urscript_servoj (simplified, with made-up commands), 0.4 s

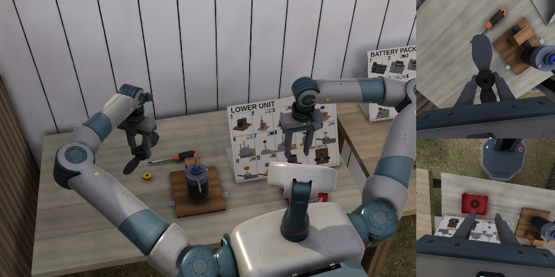R joints 112 45 -88 125 -67 95 -94, 457 -196 1106, 0 0 -100, 9 100 0, 54. L joints 114 40 -114 86 -72 84 4, 673 298 1044, 1 0 -100, -60 -80 0, 46. Torso joints 684. Camera -557 356 2287, 69 -17 -70, -27 -96 -3
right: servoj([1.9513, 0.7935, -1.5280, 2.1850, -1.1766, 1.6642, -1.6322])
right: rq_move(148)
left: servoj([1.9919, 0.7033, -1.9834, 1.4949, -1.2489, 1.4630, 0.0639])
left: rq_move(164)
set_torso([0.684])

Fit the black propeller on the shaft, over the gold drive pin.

right: servoj([1.9491, 0.7940, -1.5292, 2.1865, -1.1796, 1.6624, -1.6319])
left: servoj([2.0881, 0.6428, -1.9052, 1.6023, -1.1714, 1.5520, -0.1280])
left: rq_move(184)
set_torso([0.685])
